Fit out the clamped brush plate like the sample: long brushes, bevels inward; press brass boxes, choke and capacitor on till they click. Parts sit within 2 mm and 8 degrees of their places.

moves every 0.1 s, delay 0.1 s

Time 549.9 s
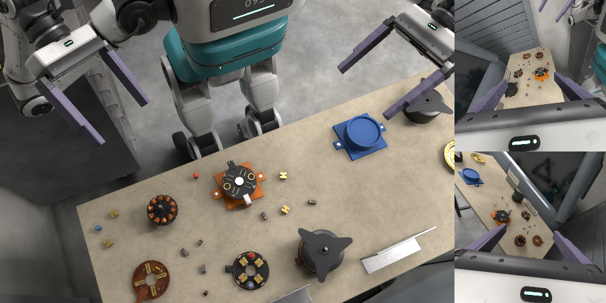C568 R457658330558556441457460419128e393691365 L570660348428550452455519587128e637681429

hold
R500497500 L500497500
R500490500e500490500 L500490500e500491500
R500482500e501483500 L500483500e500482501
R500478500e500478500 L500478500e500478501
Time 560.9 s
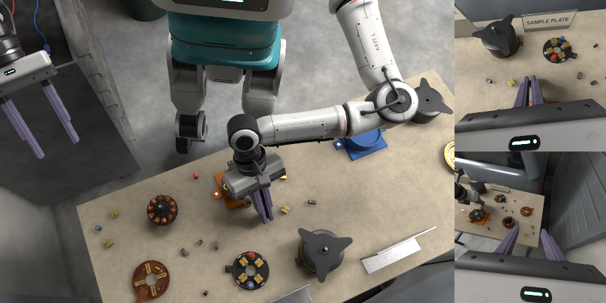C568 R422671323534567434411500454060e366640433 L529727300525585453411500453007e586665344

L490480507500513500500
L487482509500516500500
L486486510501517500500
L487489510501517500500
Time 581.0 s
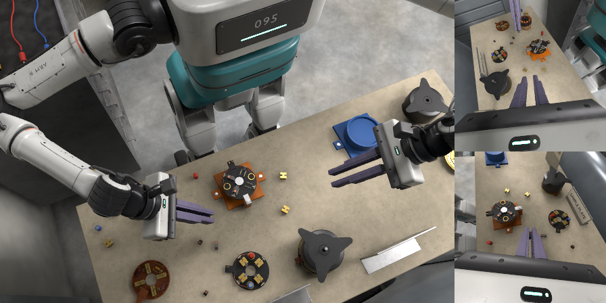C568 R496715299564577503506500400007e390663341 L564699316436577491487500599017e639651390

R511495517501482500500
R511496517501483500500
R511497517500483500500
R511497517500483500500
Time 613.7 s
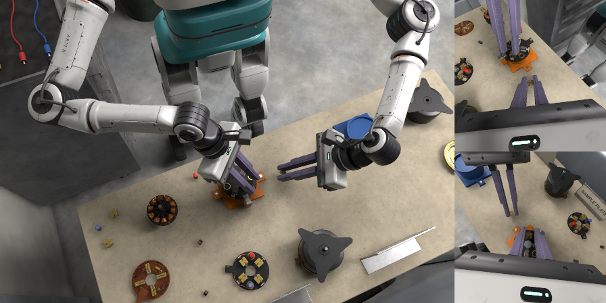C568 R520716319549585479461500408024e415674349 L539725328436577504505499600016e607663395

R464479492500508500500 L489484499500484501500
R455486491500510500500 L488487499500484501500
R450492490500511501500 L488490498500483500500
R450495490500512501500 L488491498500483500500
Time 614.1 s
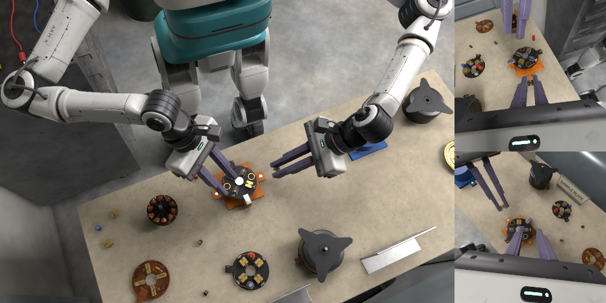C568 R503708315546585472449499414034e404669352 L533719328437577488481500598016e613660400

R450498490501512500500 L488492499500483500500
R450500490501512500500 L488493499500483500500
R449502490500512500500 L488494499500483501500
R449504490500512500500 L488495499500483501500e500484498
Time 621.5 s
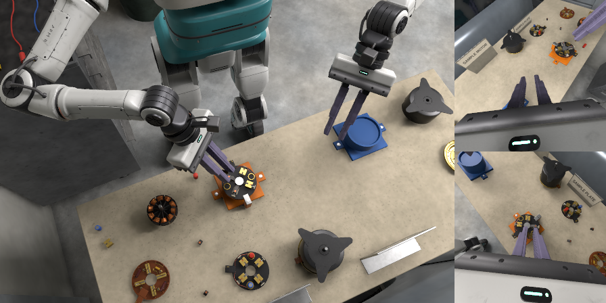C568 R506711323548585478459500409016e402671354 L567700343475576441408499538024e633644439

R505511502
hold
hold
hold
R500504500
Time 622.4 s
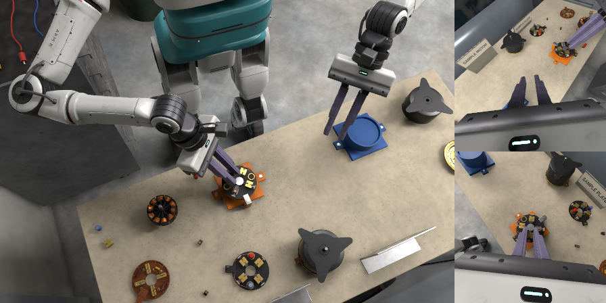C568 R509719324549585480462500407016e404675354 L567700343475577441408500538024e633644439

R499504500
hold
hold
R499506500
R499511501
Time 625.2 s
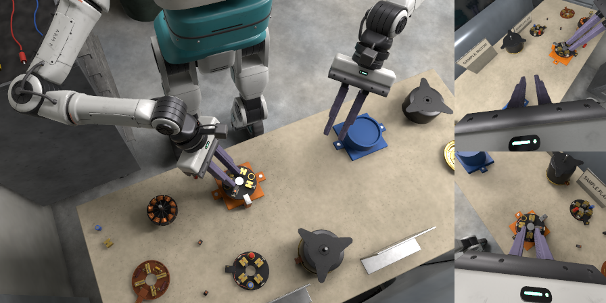C568 R509720324549585480462500408024e404675355 L567700343475577441408500538024e633644439

R492480496500506500500
R485479492501512501500 L498500499
R481482489501515501500 L487500497500499500500
R479488488501517501500 L474502495500497499500
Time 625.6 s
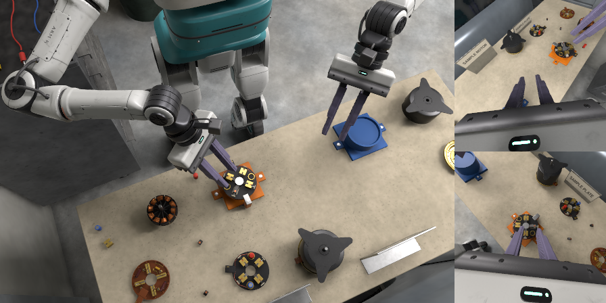C568 R505711321546585474451500413034e403671354 L566699342475577441407500538030e633644439

R477493487500518501500 L462504493500496499500e489496459
R477495487500517501500e492494503 L455506491500496500500
R477496487501517501500 L453508490500496500500
R477497487501518501500 L452509490500495501500
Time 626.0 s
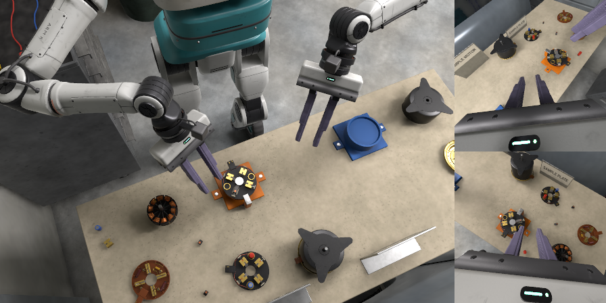C568 R495708315536586464430500429034e399669355 L549701339479577440406501533030e628642422

R478499488501517501500 L453509491500495501500
R477498488501517501500 L453509491500495500500
R477498488501518501500 L453510491500496500500
R477499488501518501500 L453510491499496500500e455509461
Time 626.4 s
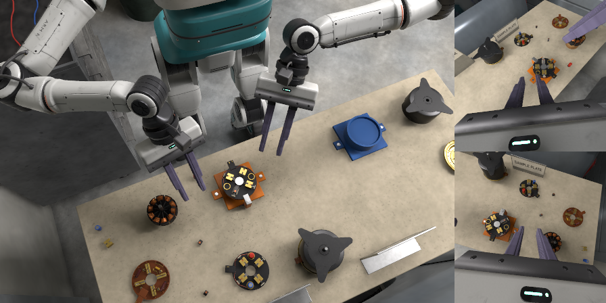C568 R484707310525587457413500451034e397667356 L527706335484577438403500526030e613646399

R477500488501517501500 L453511491499496500500e451509465
R477501488501517500500 L453512491500496500500e450509470
R477501488501517500500 L454513491500496501500
R477501488501517501500 L454513491500496501500
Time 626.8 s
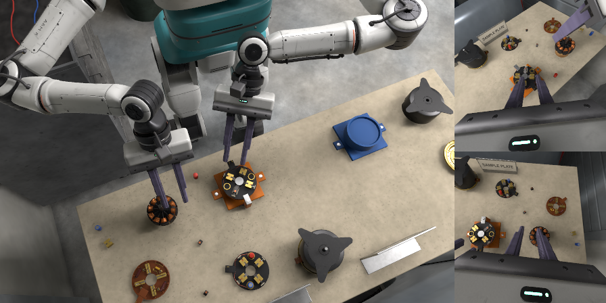C568 R474707305512588454403501475034e396667356 L507711330488577437402501519030e592650383

R477501488501518501500 L456515492500496500500
R477502489501518500500 L459515492500496500500
R477503489501517500500 L470515494499497500500
R477503489501517500500 L482513497
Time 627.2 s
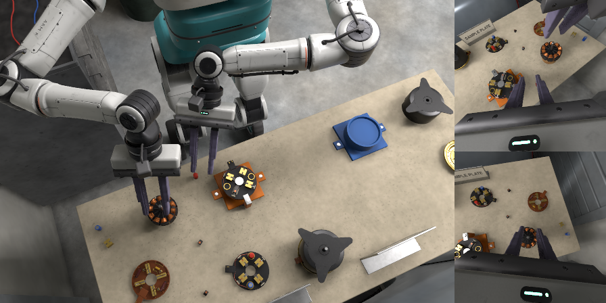C568 R464708300499589454400500502034e396667356 L488717327492577437401500512030e570656376

R477503489501517500500 L492507499500500501500
R477504489501517500500
R477505489501517500500 L500501500
R477505489501517500500
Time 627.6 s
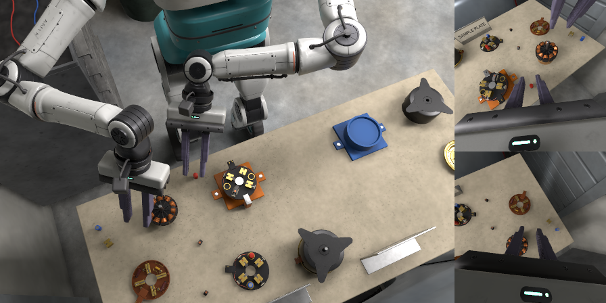C568 R454710295488590457404501529034e396667356 L485720326492577436401500512030e564659376

R477505490501518500500
R477506490501518500500
R477508489501517500500
R477509489501517500500
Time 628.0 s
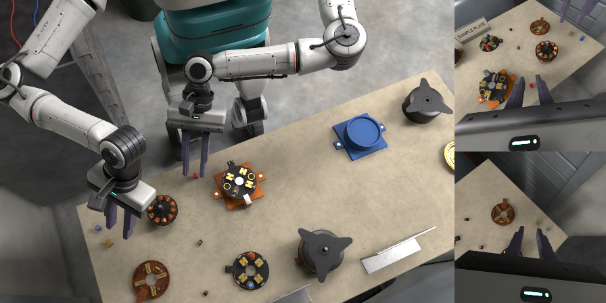C568 R443712290477591464416500553034e398667356 L485720326492577436401500512030e564659376

R477511490500517499500
R479514491500516499500
R483516492500513500500
R489516494500509500500
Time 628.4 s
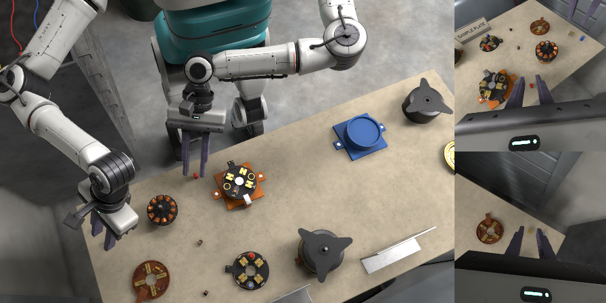C568 R433718286470591472432500573034e399669355 L485720326492577436401500512030e564659376

R495510498
R498504500500501500500
hold
R500500500
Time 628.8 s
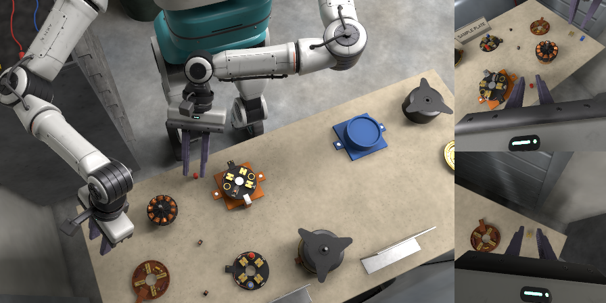C568 R431722285469591474436500577034e400670355 L485720326492577436401500512030e564659376

R501501500 L500501500
R501507500500498500500 L500508500
R501514500500497500500 L500515499
R500515500500497500500 L500516499
R500513500 L500513500e499504501
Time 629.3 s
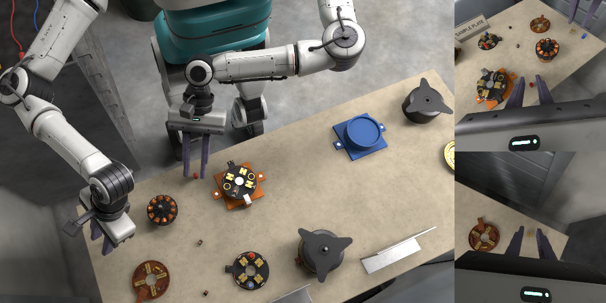C568 R432725285469591473434500575034e400671356 L485724326492577437401500512030e564661376

R500510500500500500500 L500510501e498501500
R500506499 L500506500
hold
hold
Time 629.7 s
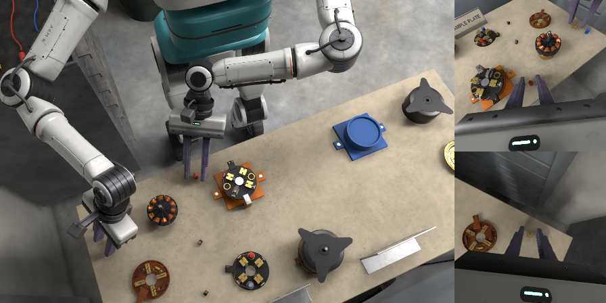C568 R432729284470591473434500575034e400673356 L485728326492577436401500512030e563662376

hold
hold
R500500500500500500466 L500500500500500500470
hold
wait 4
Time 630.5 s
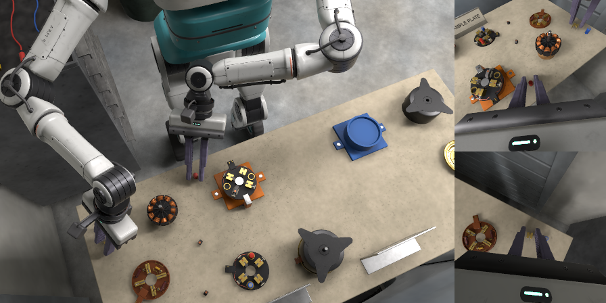C568 R432729284470591473433500575016e400673356 L485728326492577436401500512011e563662376

hold
hold
R501494500 L501493500
R504487500 L504486500
R516481497500498500500 L515480503
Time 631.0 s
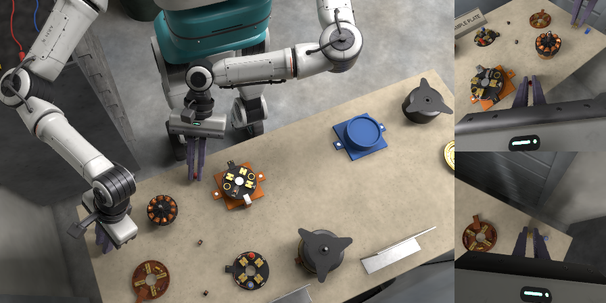C568 R432728284470591473433500575016e400672356 L485727326492577436401500512011e564661376

R530480495500495500500 L526476506
R541482496500494501500 L537475507
R546485498500493501500 L542477509
R548487501500493500500e526490485 L545480509
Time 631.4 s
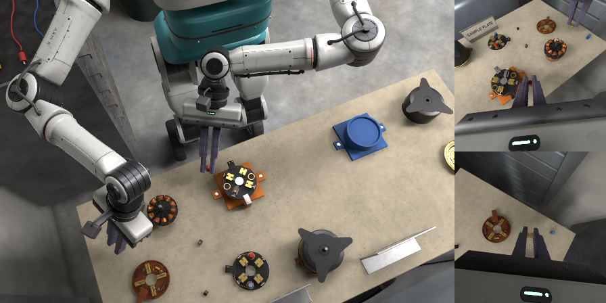C568 R443720283471591471429500571016e407671351 L496717328492577436401500512011e575656377

R548489504500493499500e524486486 L545482509500499499500
R548490507500492499500e525490488 L546483510
R548492512500492500500e526490489 L546484510
R547493516500492500500e523486490 L547485509
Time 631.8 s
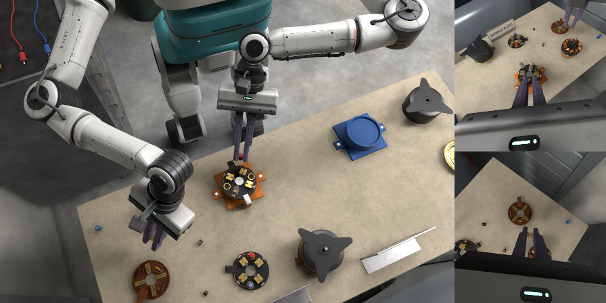C568 R465715284475591468421500562016e419667345 L516709332493577436401500512011e595650385

R546494519500492499500e522487492 L547486509
R544496523500492499500e522487493 L547487510
R542497526501492500500e523488494 L547488510
R540499529501493500500e524489495 L548489510500500500500
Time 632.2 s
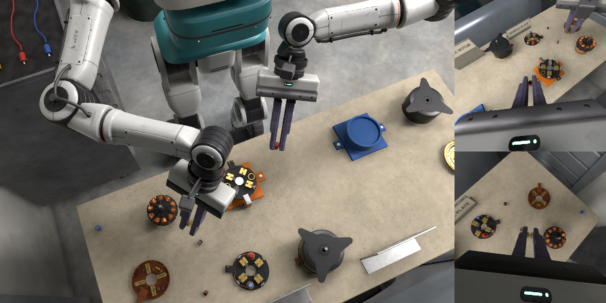C568 R483713291478591465415500553016e429661341 L534703336493577436401500512011e614645400

R539501531500493499500e524488496 L548491509
R535503532500493499500e521486497 L545497509
R531506531501494500500e520494499 L540502508
R522510524501496500500e517502500 L524503505
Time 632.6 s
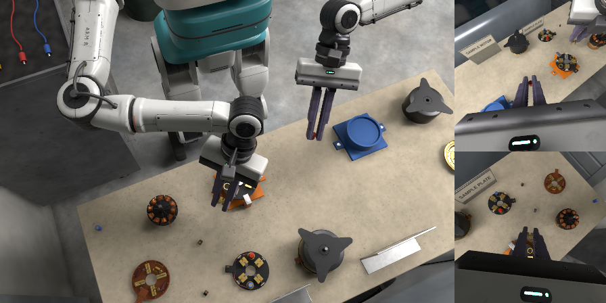C568 R502713306483591462409500542016e439655339 L557699341492576436401500512011e628643422

R513512515e510506501
R505508506500499499500 L500500499
hold
hold
